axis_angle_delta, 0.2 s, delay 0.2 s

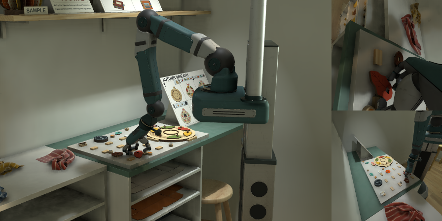R 401 -139 21, -12 -37 -92, 96 18 -19, 28, tips 16 17 107, 16 77 107, 6 44 74. Base. Camera 65 1711 676, 11 -97 -24, -99 -12 0

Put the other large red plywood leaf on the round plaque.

position: 0.0 0.0 0.0; rotation: -0.44 0.21 -0.88 0.1; gripper: 1.9; thumb: 0.1 0.5 0.0; index: 0.0 -0.9 0.1; middle: 0.0 0.0 0.0
